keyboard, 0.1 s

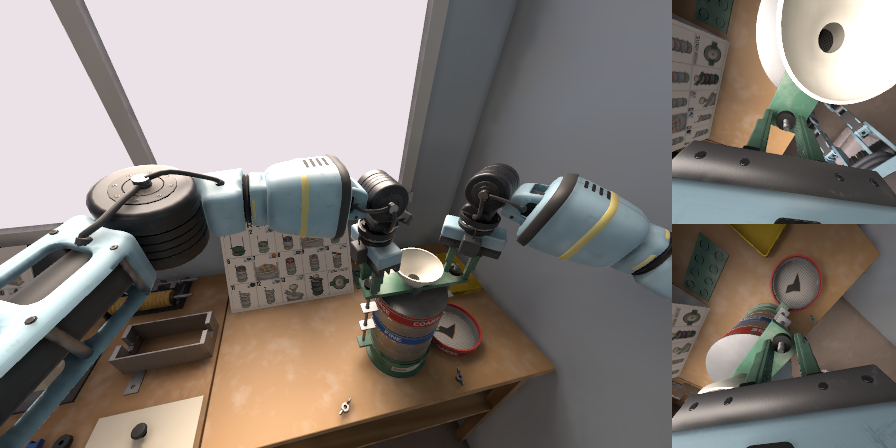R 278 395 385, 0 100 1, 88 0 -47, 30. L 74 395 349, 0 100 0, 40 0 -92, 32. Base. Camera 696, 0 57 82, 100 0 0

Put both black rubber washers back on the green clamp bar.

R> r5 z9 L> r5 z8
